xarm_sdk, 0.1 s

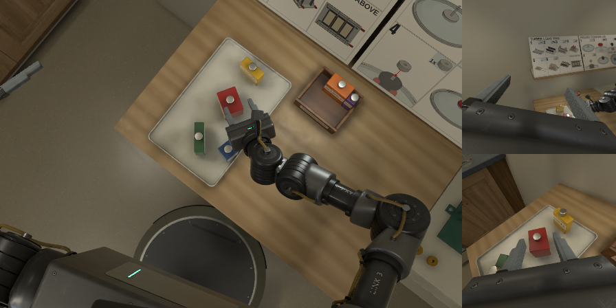R 540 45 961, 60 54 -59, 67 -75 0, 54. L 420 416 1384, 86 -50 -7, -50 -83 -26, 110. Camera 285 -33 2123, 12 5 -99, 37 -93 0
right.set_servo_cartesian([540.5, 45.4, 960.6, 180.0, -54.1, 41.8])
right.set_gripper_position(421)
left.set_servo_cartesian([419.7, 416.4, 1383.6, -105.2, -74.6, -105.6])
left.set_gripper_position(850)

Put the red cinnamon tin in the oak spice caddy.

right.set_servo_cartesian([535.6, 51.1, 959.6, 179.9, -54.1, 42.4])
right.set_gripper_position(425)
left.set_servo_cartesian([419.4, 416.2, 1383.8, -105.1, -74.5, -105.6])
